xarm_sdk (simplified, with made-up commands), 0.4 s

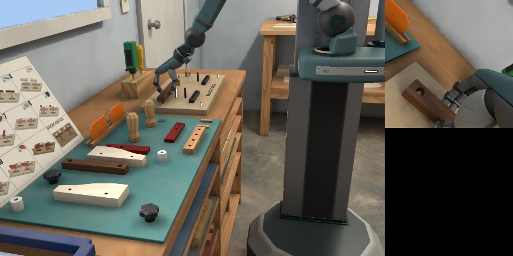R 53 -609 855, -2 -2 -100, 0 -100 2, 20, tips 15 29 124, 24 63 125, 7 64 125. Base. Camera 1373 -182 1284, -89 -22 -39, -23 97 -3
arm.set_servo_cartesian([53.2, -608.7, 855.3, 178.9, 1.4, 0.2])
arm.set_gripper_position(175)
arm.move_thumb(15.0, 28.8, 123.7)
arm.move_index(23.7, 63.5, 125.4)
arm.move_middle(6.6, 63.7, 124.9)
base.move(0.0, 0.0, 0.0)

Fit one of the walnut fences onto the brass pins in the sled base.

arm.set_servo_cartesian([54.1, -608.2, 846.5, 178.8, 1.5, 0.2])
arm.set_gripper_position(44)
arm.move_thumb(17.4, 57.8, 111.9)
arm.move_index(21.4, 47.6, 119.9)
arm.move_middle(5.6, 49.2, 118.5)
base.move(0.2, 0.0, 0.0)
